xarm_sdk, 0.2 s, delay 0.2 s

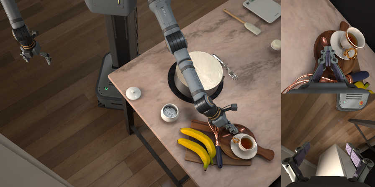R 402 -337 83, 0 0 -100, 0 100 0, 106. L 636 675 51, 18 75 -64, 93 8 35, 0. Camera 1133 314 1245, -47 -7 -88, -14 99 -1
right.set_servo_cartesian([402.4, -336.5, 83.1, 180.0, -0.1, -180.0])
right.set_gripper_position(850)
left.set_servo_cartesian([636.3, 674.6, 51.1, 151.5, -43.3, 115.1])
left.set_gripper_position(0)

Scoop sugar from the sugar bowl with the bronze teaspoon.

right.set_servo_cartesian([402.4, -336.6, 83.0, 180.0, 0.0, -180.0])
left.set_servo_cartesian([634.6, 676.7, 52.4, 155.4, -44.5, 108.9])
left.set_gripper_position(95)
